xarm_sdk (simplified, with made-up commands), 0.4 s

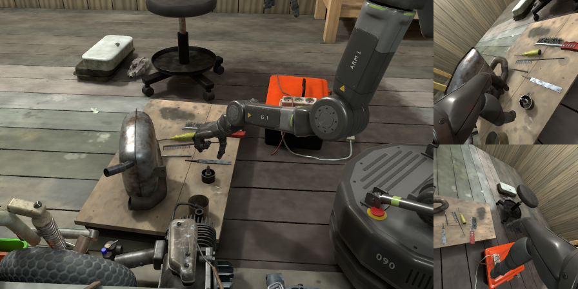R 604 5 602, 0 0 -100, 100 0 0, 96, tips 15 -12 123, 21 106 124, 4 106 125, -13 107 122, -28 104 102. L 579 312 224, 7 2 -100, -96 -27 -8, 50, tips 15 -14 124, 23 -80 125, 6 -79 125, -10 -40 66, -21 -39 60. Camera -199 960 965, 62 -53 -58, -65 -76 0
right.set_servo_cartesian([603.6, 5.4, 602.5, -179.9, 0.1, 90.0])
right.set_gripper_position(850)
right.move_thumb(14.9, -12.0, 123.1)
right.move_index(21.1, 105.6, 124.2)
right.move_middle(3.9, 106.3, 125.3)
right.move_ring(-12.6, 106.7, 121.6)
right.move_little(-28.2, 104.4, 102.2)
left.set_servo_cartesian([579.2, 311.9, 224.2, -175.7, 0.1, -74.5])
left.set_gripper_position(440)
left.move_thumb(15.1, -14.4, 124.4)
left.move_index(23.5, -79.6, 125.4)
left.move_middle(5.8, -78.7, 125.3)
left.move_ring(-9.7, -40.4, 66.4)
left.move_little(-21.3, -39.2, 59.8)

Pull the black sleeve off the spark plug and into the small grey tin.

right.set_servo_cartesian([603.8, 5.4, 602.4, -179.9, 0.1, 90.0])
left.set_servo_cartesian([603.6, 302.6, 170.2, -174.9, 0.1, -73.3])
left.set_gripper_position(444)
left.move_thumb(15.2, -14.1, 124.4)
left.move_index(23.6, -79.0, 125.5)
left.move_middle(5.8, -78.9, 125.4)
left.move_ring(-9.8, -40.4, 65.9)
left.move_little(-20.8, -39.2, 59.9)
